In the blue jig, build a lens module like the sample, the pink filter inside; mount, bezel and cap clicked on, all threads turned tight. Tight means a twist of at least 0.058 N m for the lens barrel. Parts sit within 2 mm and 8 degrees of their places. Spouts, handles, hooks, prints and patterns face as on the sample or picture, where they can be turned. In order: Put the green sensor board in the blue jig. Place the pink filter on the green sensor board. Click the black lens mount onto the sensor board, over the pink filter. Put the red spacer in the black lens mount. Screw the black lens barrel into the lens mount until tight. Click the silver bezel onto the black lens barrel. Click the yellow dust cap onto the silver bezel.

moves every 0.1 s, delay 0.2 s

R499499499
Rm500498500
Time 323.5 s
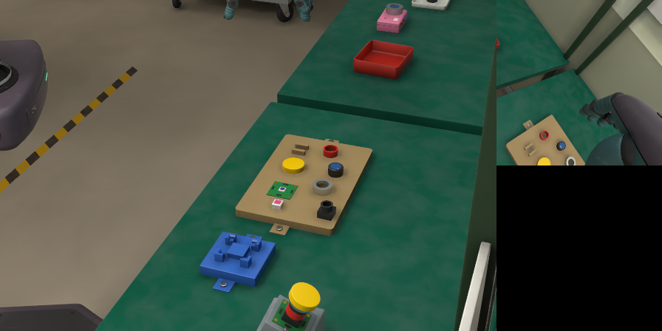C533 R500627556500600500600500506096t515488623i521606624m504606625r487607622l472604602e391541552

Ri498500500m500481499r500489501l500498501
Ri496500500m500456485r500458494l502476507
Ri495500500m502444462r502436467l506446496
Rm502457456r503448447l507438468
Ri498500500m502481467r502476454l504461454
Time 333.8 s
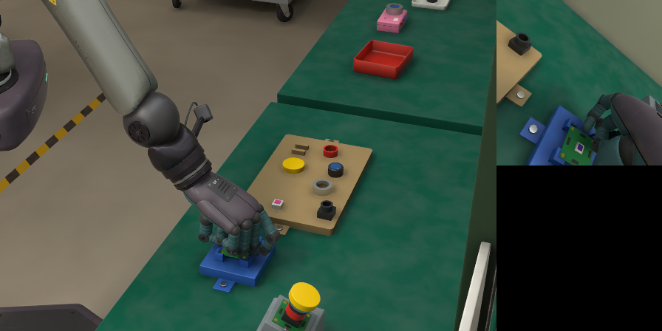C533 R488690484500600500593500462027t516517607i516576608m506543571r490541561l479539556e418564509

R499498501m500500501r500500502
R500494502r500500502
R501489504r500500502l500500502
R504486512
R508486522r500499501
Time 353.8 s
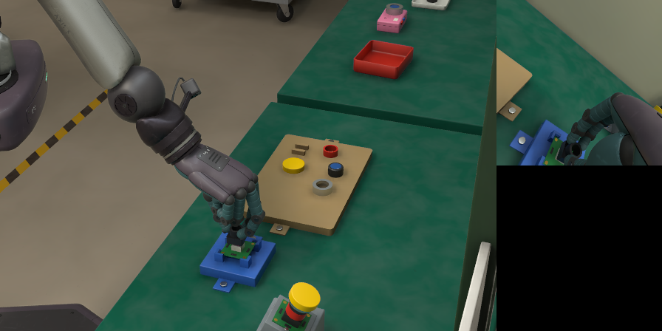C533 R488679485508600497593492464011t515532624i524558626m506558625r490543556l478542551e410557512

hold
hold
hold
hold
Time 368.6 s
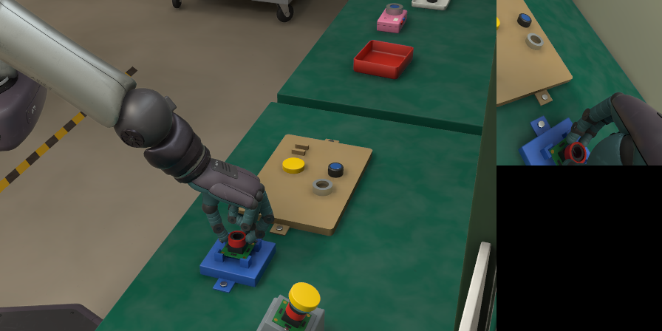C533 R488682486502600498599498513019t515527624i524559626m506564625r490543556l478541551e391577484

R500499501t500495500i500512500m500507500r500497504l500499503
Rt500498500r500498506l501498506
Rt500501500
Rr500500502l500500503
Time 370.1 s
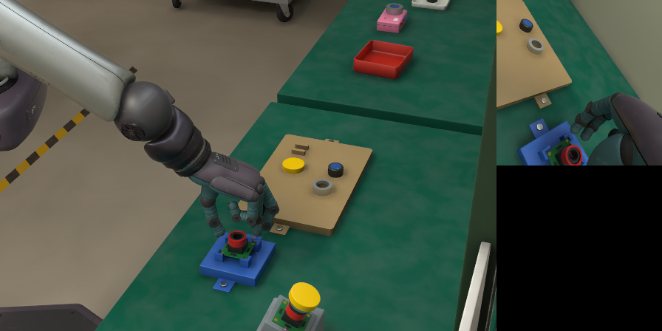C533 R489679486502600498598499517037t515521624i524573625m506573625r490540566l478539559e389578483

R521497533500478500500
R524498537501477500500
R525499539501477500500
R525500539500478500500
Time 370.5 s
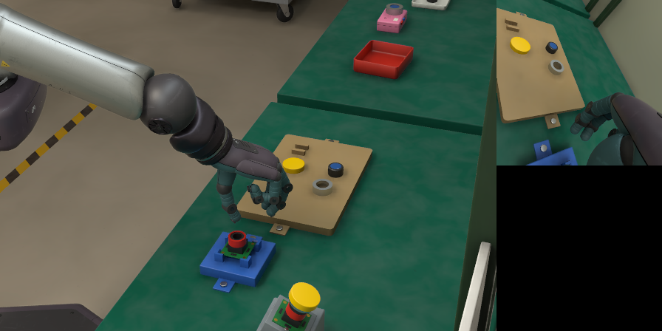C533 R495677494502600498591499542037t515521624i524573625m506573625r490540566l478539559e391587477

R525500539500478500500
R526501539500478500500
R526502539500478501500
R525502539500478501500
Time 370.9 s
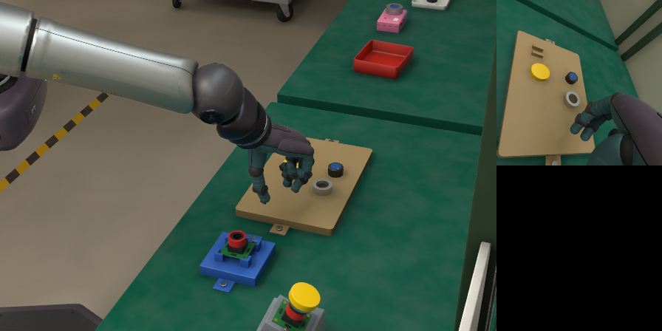C533 R505677508502600499575499566037t515521624i524573625m506573625r490540566l478539559e403595476

R525503539500478500500
R525503539500478500500e543525519
R524505538500478500500
R522505536500478500500
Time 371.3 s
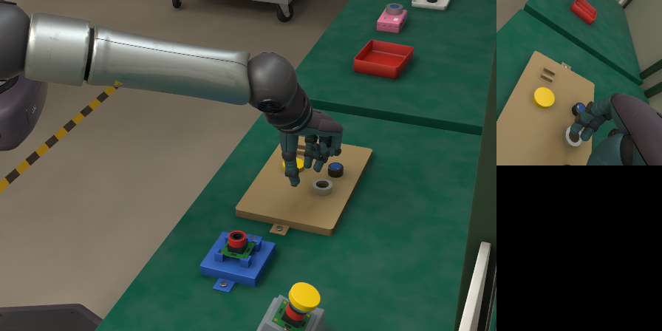C533 R515678521501600500554499584037t515521624i524573625m506573625r490540566l478539559e419604480

R519506530500478500500
R516506525500478500500
R511506518499478500500
R507506512499479500500
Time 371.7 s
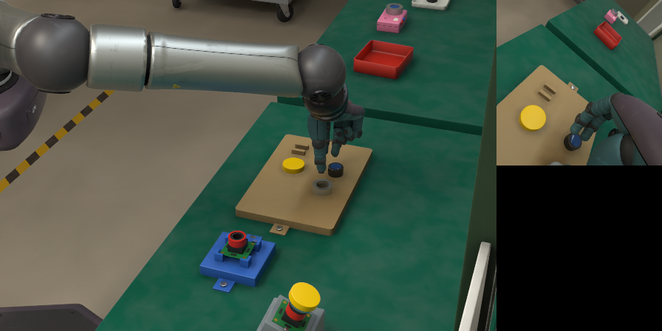C533 R524680534500600500528499596037t515521624i524573625m506573625r490540566l478539559e435612488

R503504506500485500500
hold
hold
hold
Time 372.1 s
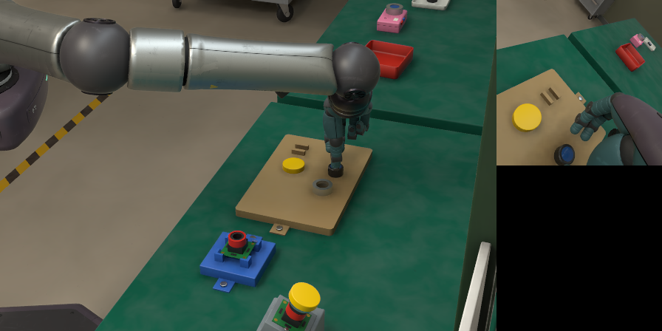C533 R528683539500600500503500600037t515521624i524573625m506573625r490540566l478539559e445617497

hold
R499503500
R499506500
R499509500
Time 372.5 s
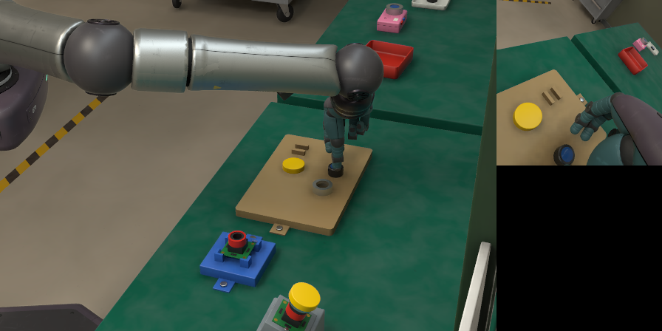C533 R528683539500600500501500600037t515521624i524573625m506573625r490540566l478539559e445618497

R499509500
R499508500
R499506500
R499505500
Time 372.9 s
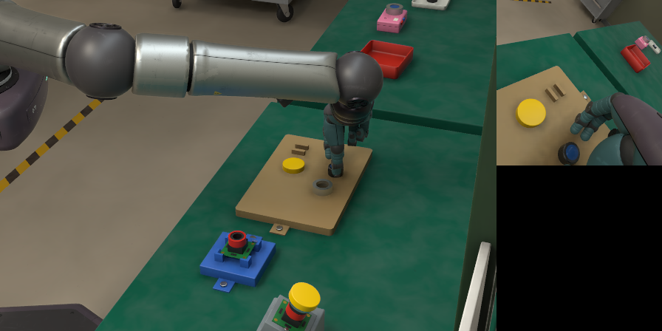C533 R528686538500600500501500600037t515521624i524573625m506573625r490540566l478539559e445619497

hold
R499502500
hold
hold
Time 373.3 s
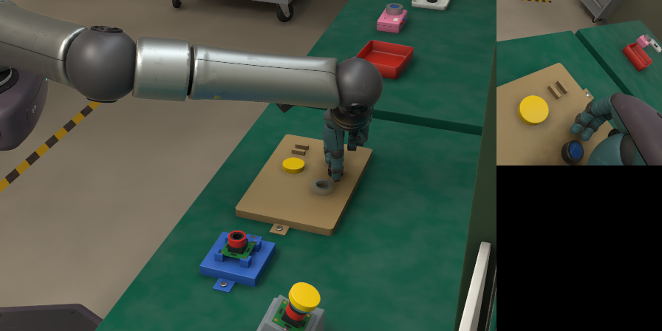C533 R528688538500600500501500600037t515521624i524573625m506573625r490540566l478539559e445620497

R499499501
hold
Rt500505500i500495500m501495500
hold
Rt500505500i500495500
Rt500504500i500494500m500495500
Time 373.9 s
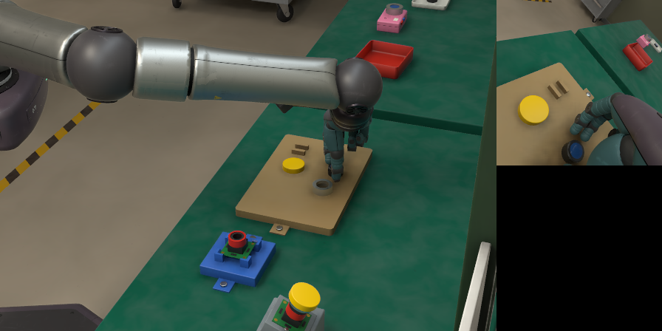C533 R528688538500600500501500600032t515523624i524570626m506571625r490540566l478539559e446620497

Rt500504500i500495500m500495500
Rt500504500i500494500m500495500
Rt500499500i500494500m500495500
Rt500501500i500498500m500499500
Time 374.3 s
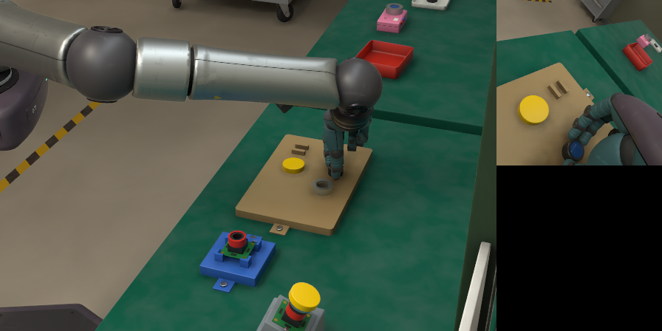C533 R528688538500600500501500600022t515528625i524564626m507565625r490540566l478539559e446620497

Rt500507498i499498499m500498499r500500499
Rt501515496i499497498m499497498r500500497l501500498
R499499500t501517495i499494497m499494497
R499495500t502515496r500500497l501501497
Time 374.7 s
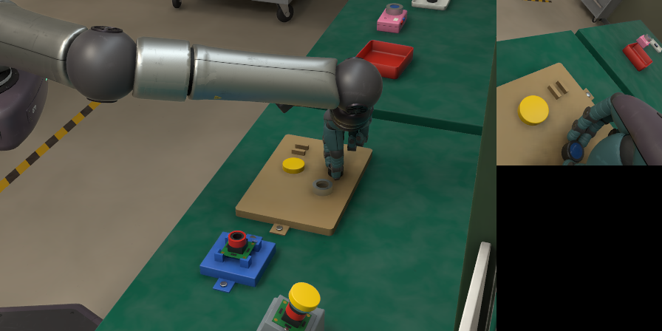C533 R528688538500600500501500600020t515528624i524562626m507563625r490540566l478539559e446620497

R499491500i499492498r500500497
R499485500499498500500r500500497l501500498
R497482498499496500500r500500497l500500498
R492481490500490500500m500493498r500500497l500500498e500496501
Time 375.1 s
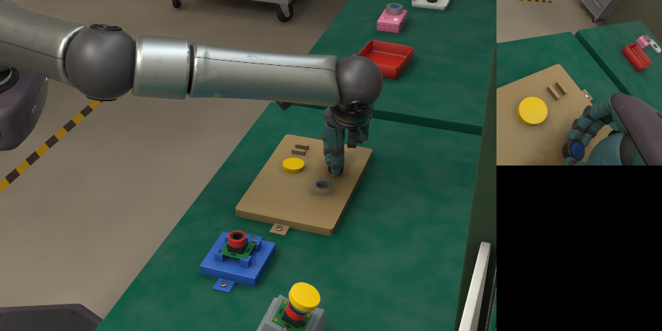C533 R528687538500600500501500600018t515530624i524562625m506563625r490540562l479540556e445620497

R484483479500484500500e498499497
R475484465500480500500t501509498i498495499m500495499r500501497l500501498
R469485455500479500500t501511497i498494498m500495498l500501498
R464486449500478500500t501513497i498493498m500494498l500501498
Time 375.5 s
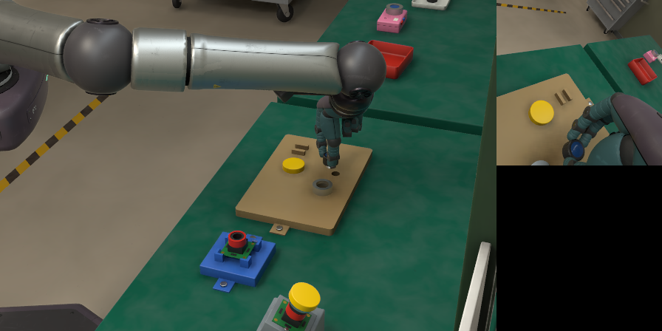C533 R524680534500600500487500599018t515529624i524562625m506563625r490540559l479540554e445617497

R463488447500478501500t501514496m500493497r499501499l500501498
R462490446500478501500
R462492446500478501500r499501499e481495484
R461493446500478500500m500494497r500502499e480495483
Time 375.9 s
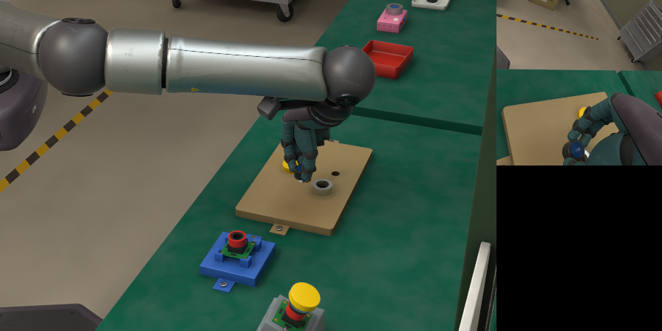C533 R511676516501600500461500592018t515529624i524562626m506563625r490541557l478542551e439614491

R462495447499479500500e481495484
R464497450499479501500e484488490
R468500456499478501500e488487494
R476502467500478501500
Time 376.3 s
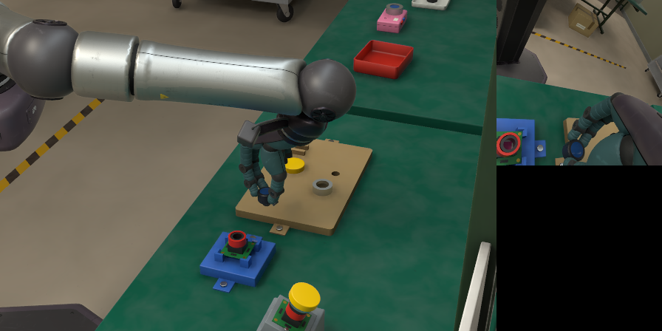C533 R497674497501600500438501578018t515529624i524562626m506563625r490543556l478542551e431612485

R483505478500479501500
R491504488499486501500
R496502496499493500500
R498500500
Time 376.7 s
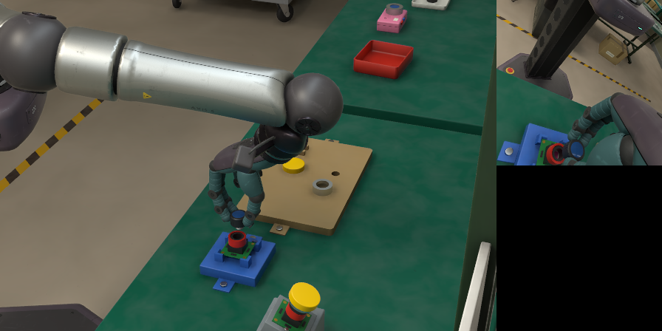C533 R488675486500600501419500559018t515529624i524562626m506563625r490543556l478542551e427609483

hold
hold
hold
R500501500500500501500
R500503499500500502500
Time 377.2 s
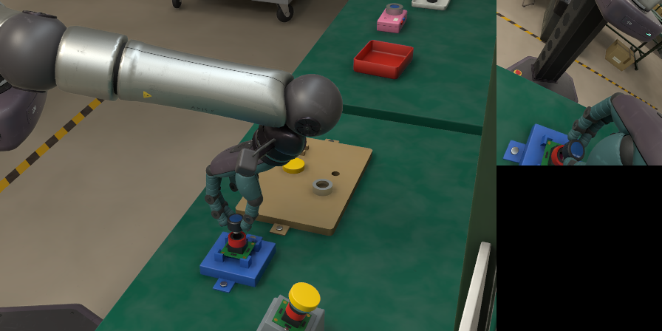C533 R488675485500600500417500556018t515529624i524562626m506563625r490543556l478542551e427609483

R500505499
R500506500
R499507501499500500500
R499506501
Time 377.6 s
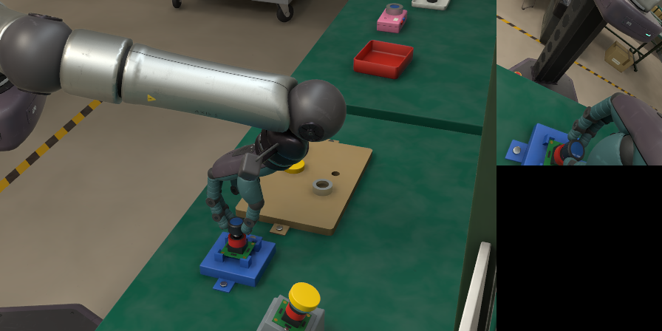C533 R488677484498600500417498556018t515529624i524562626m506563625r490543556l478542551e429610484

R499505501
R499503501
hold
hold
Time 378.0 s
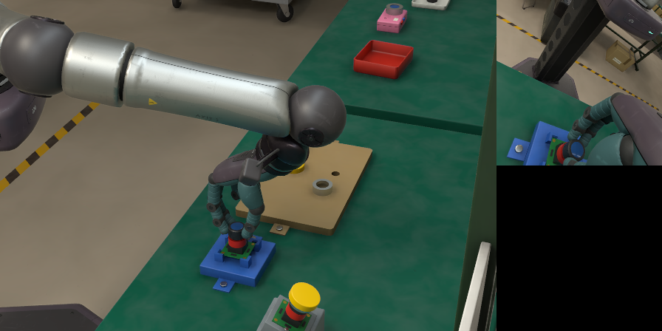C533 R488679484498600499417499556018t515529624i523562626m506563625r490543556l478542551e429611484

hold
R499502501500501500500
R498502501500508500500
R498502501500517500500
R498502501500534500500e480507485
R498502501500550500500
R498502501501560499500
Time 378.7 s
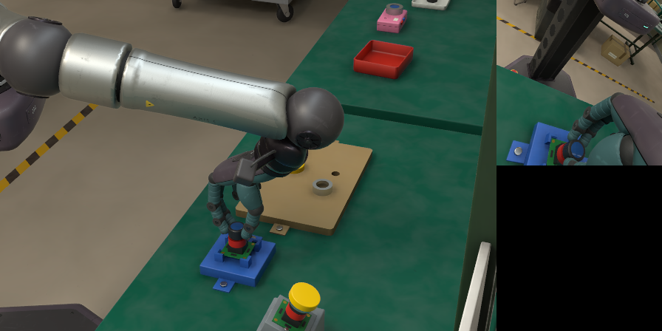C533 R488679484498600499423499563018t515529624i523561625m506562624r490543556l478542551e428611483

R498502501501563499500
R498502501501564499500
R498502501501564500500e438482481
R498502502501564500500
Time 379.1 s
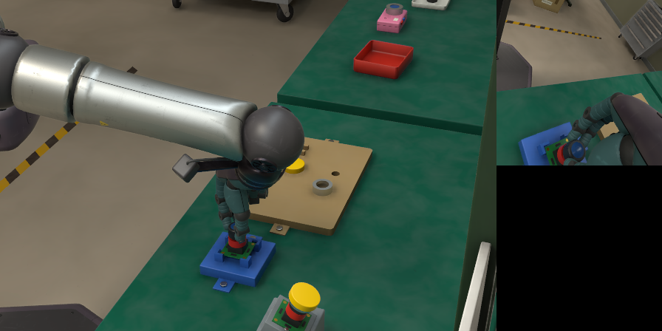C533 R488679485499600500478500598018t514529624i523561625m506562624r490543556l478542551e414610476

R498502502501564499500
R498502502501564499500
R498502502501564499500
R498502503500564500500
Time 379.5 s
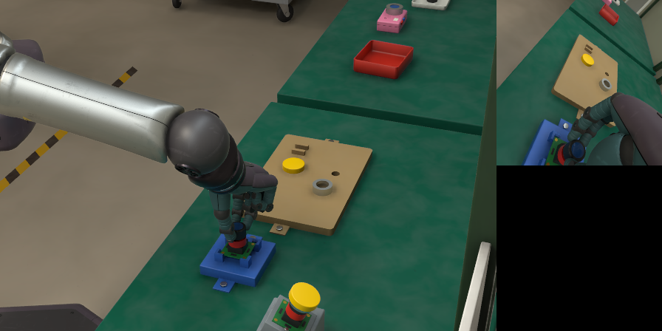C533 R488679485499600501554500584018t514529624i523561625m506563624r490543556l478542551e394601472

R498503503500562500500
R498503503500553499500
R498502502500544499500
R498503502500537499500t505514497i499494498
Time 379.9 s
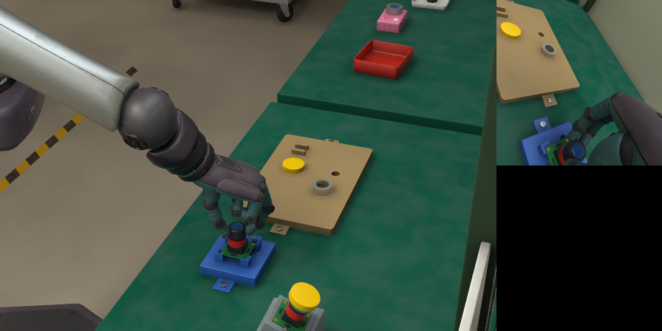C533 R488679485500600501598500521018t513529624i523561625m506563624r490543556l478542551e389578483

R498502502500534500500
R498502502500532500500
R498502502500531500500
R498502502500530500500
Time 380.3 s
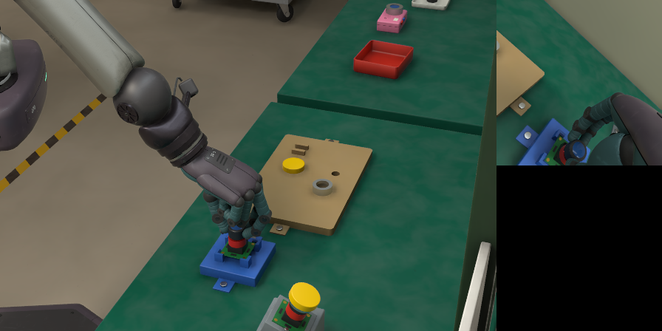C533 R488679485502600501596499471018t513530624i523561625m506564625r490543556l478542551e406560505

R498502502500529501500t505513496i499492497
R498503502500529501500
R499503502499530501500
R499502502499530500500
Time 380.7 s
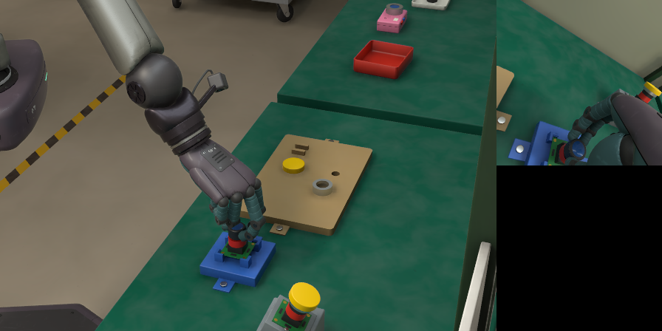C533 R488679485502600501579499438018t514530624i524562625m506564625r490543556l478542551e422556529

R499502502499530500500e536530578
R499502501500536501500
R499502501500546501500e537562586
R500501501500555500500
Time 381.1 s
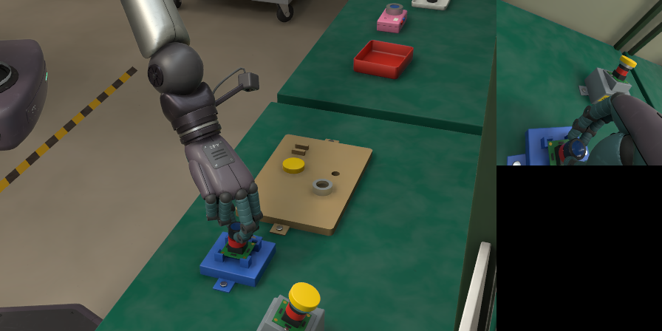C533 R488679485502600500551499414018t515531624i524562625m506564625r490543556l478542551e437562556

R501501501499560500500
R501501501499562500500
R500501501499563500500
R500501500500564500500
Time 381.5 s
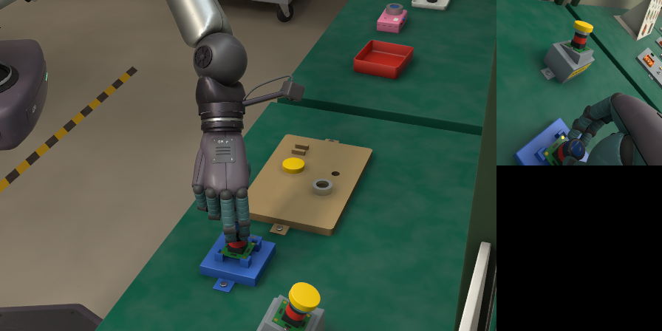C533 R488679485502600499491499400018t516530624i524562625m506563624r490543556l478542551e451585581

R499502500501564500500
R499502499501564500500t501512497
R499501499501564500500
R498501499501564501500
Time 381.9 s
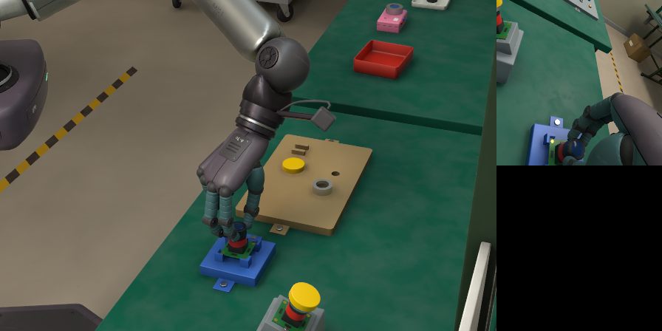C533 R489679485501600497423499436018t516530624i524562625m506563624r490543556l478542551e460604577

R498502500501564500500e509514435
R498501500502557500500
R498501500502543500500
R498501500502528500500
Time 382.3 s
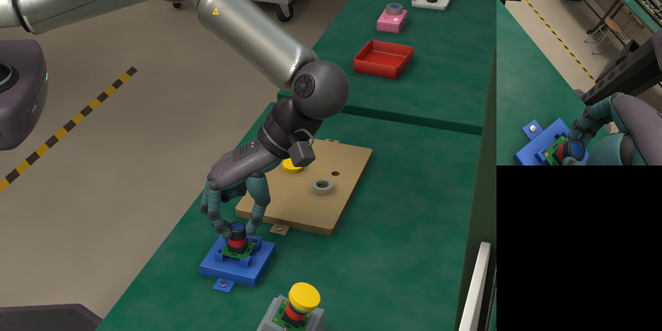C533 R488679485499600497401499510018t516530624i524562625m506563624r490543556l478542551e465610555

R498501500501514500500t501514496m500495499
hold
hold
hold
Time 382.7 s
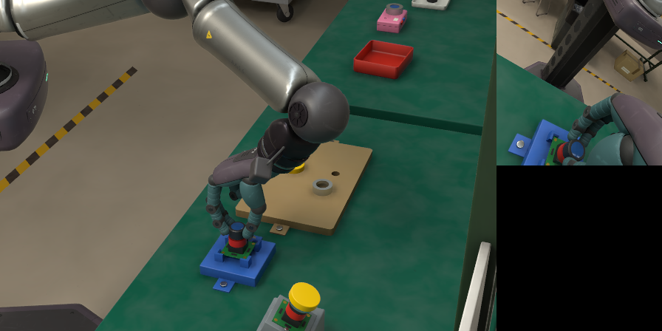C533 R488679485498600499413499549018t516529624i524561625m506563624r490543556l478542551e464611544

R499500500t501508498i499496499m500497499
Rt500501500i500499500m500499500
Rt500498500i500502500m500502500
R499500501t500496500i500504500m500504500
R499499501500500499500t500493500i500509500m500509500r500499502l500499501
R499499501500499498500t500493500i500509500m500508500r500498504l500498504
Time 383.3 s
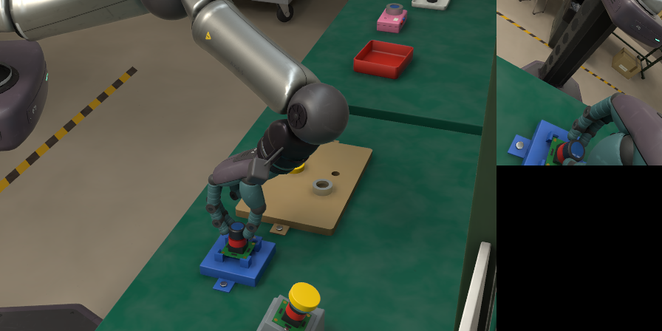C533 R488679484498600500414499550020t515528624i524562625m507563625r490543556l478542551e464611543

R499498501500493498500t500496500i500506500r500496505l501497504
R499498501500483499500t500499500r500498506l501499505
R499498501500466500500r500500504e501501530
R499499501500450500500r500501503l500500502
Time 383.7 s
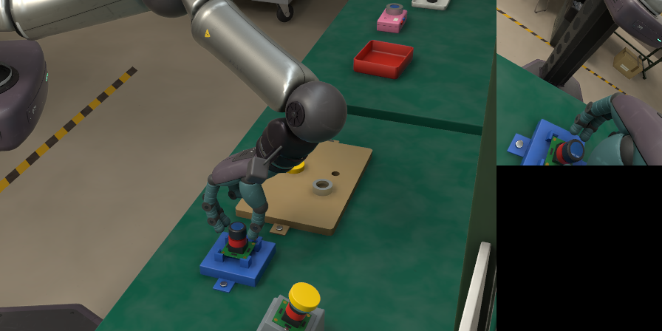C533 R488679485500600500412500548036t515521624i524572625m507572625r490541559l478540554e464610544

R499499501500441500500r500500502l500500502
R499499501500437500500r500500502e490489561
R499498500499437501500r500500502l500500502
R499498500499437501500
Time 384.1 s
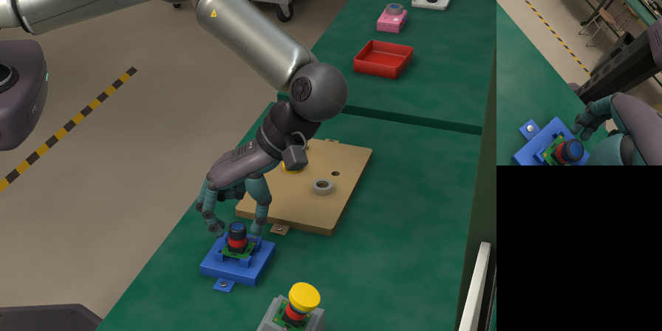C533 R488679485501600500400501497036t515521624i524572625m507572625r490541564l478539557e465609558

R499498500499437500500
R498499500499436500500l501500501
R498499500499436500500
R499500500499437500500
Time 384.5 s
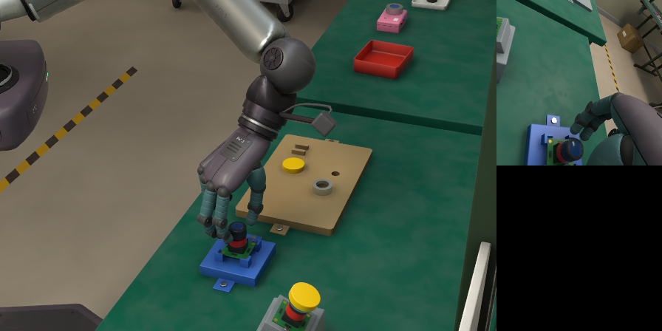C533 R488678485500600501432501427036t515521624i524572625m507573625r490541566l478539559e459601578

R498500500499438500500
R498501500499440499500
R499499500499449499500
R500497500499459498500
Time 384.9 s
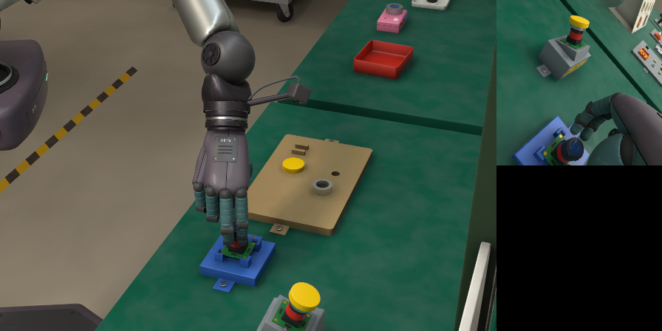C533 R488679485499600501504501400036t515521624i524572625m507573625r490541566l479539560e449581578

R501497500500466498500
R500498500500469499500
R500497499500471499500
R500497500500471499500
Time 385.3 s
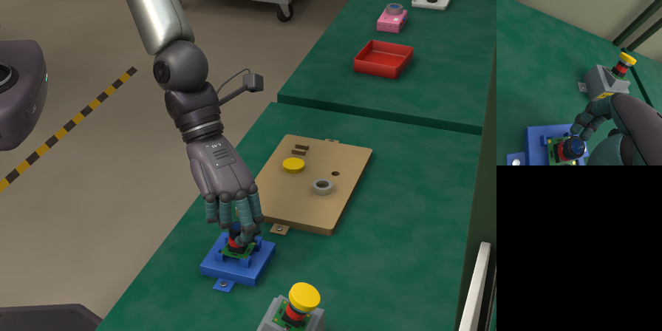C533 R488679485499600500557501418036t515521624i524572625m507573625r490541566l479539560e435561552

R500498500501471499500
R500498500501471499500
R500498499501471499500
R499498499501469499500
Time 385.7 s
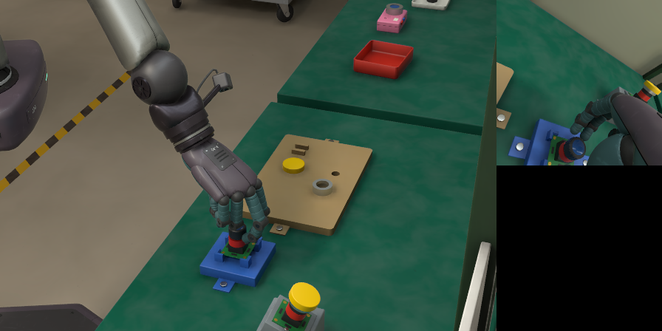C533 R488679485499600499583501444036t515521624i524572625m507573625r490541566l479539560e421556527

R499498499501467499500e453526431
R499498499501466499500
R500498500501458499500
R500499500501449500500
